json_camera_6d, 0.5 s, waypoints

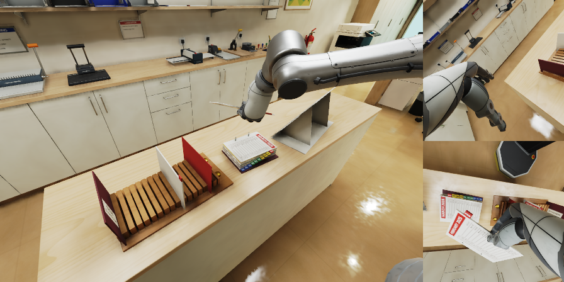R 116 -109 594, -20 -17 97, -18 98 13, 0, tips 18 45 134, 18 58 135, 7 48 68, -11 46 60. L -574 67 253, 0 79 62, 25 60 -76, 104, tips 9 10 133, 25 -112 135, 6 -113 135, -11 -113 131. Base. Head -14 38. Camera 587, 0 -79 -62
{"right": {"position": [0.116, -0.109, 0.594], "rotation": [0.964, 0.147, 0.220, -0.178, 0.975, 0.131], "gripper": 0.000, "thumb": [0.018, 0.045, 0.134], "index": [0.018, 0.058, 0.135], "middle": [0.007, 0.048, 0.068], "ring": [-0.011, 0.046, 0.060]}, "left": {"position": [-0.574, 0.067, 0.253], "rotation": [0.969, -0.154, 0.191, 0.246, 0.596, -0.765], "gripper": 0.104, "thumb": [0.009, 0.010, 0.133], "index": [0.025, -0.112, 0.135], "middle": [0.006, -0.113, 0.135], "ring": [-0.011, -0.113, 0.131]}, "base": [0.000, 0.000, 0.000], "head": [-0.243, 0.662]}

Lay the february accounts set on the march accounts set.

{"right": {"position": [0.212, -0.046, 0.687], "rotation": [0.906, -0.215, 0.364, 0.004, 0.866, 0.501], "gripper": 0.000, "thumb": [0.023, 0.084, 0.111], "index": [0.027, 0.017, 0.108], "middle": [0.007, 0.048, 0.068], "ring": [-0.011, 0.046, 0.060]}, "left": {"position": [-0.573, 0.066, 0.253], "rotation": [0.969, -0.152, 0.193, 0.246, 0.595, -0.765], "gripper": 0.104, "thumb": [0.009, 0.010, 0.133], "index": [0.025, -0.112, 0.135], "middle": [0.007, -0.113, 0.135], "ring": [-0.011, -0.113, 0.131]}, "base": [0.000, 0.000, 0.000], "head": [-0.244, 0.662]}
